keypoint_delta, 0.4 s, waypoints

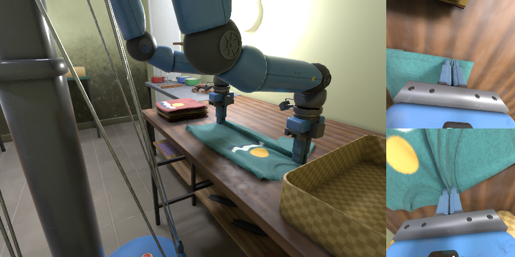R 297 309 563, 1 100 1, 88 -1 47, 6. L 113 309 903, 0 100 1, 88 0 47, 7. Base. Camera 324, -1 35 94, 100 2 0

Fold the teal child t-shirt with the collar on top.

R497483497497500499505500503 L496484499495500497505500501 B500500500
